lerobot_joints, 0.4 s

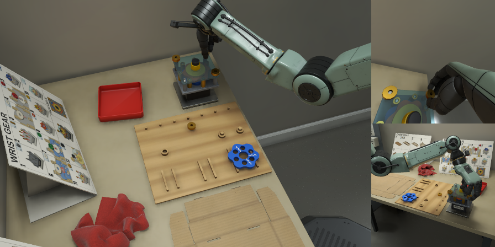R joints 5 35 72 -33 -90 61, 740 -164 962, 1 0 -100, 33 -95 0, 17, tips 17 36 148, 31 73 149, 8 70 148, -13 52 67. Torso joints 720. Base. Camera 262 716 1786, 35 -53 -77, -85 -52 -2
{"j1.pos": 5.1, "j2.pos": 35.4, "j3.pos": 71.8, "j4.pos": -33.3, "j5.pos": -89.9, "j6.pos": 60.8, "grip.pos": 15, "thumb_x.pos": 17.0, "thumb_y.pos": 35.7, "thumb_z.pos": 147.9, "index_x.pos": 30.9, "index_y.pos": 73.1, "index_z.pos": 149.4, "middle_x.pos": 8.1, "middle_y.pos": 70.5, "middle_z.pos": 148.2, "ring_x.pos": -13.5, "ring_y.pos": 51.8, "ring_z.pos": 67.0, "t1.pos": 720.3, "forward.pos": 0.0, "left.pos": 0.0, "turn_left.pos": 0.0}

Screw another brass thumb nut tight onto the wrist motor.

{"j1.pos": 5.1, "j2.pos": 35.7, "j3.pos": 71.4, "j4.pos": -33.3, "j5.pos": -89.8, "j6.pos": 61.0, "grip.pos": 16, "thumb_x.pos": 17.0, "thumb_y.pos": 34.8, "thumb_z.pos": 147.8, "index_x.pos": 31.2, "index_y.pos": 73.4, "index_z.pos": 149.5, "middle_x.pos": 8.0, "middle_y.pos": 70.9, "middle_z.pos": 148.1, "ring_x.pos": -13.4, "ring_y.pos": 51.8, "ring_z.pos": 66.9, "t1.pos": 720.4, "forward.pos": 0.2, "left.pos": 0.0, "turn_left.pos": 0.0}
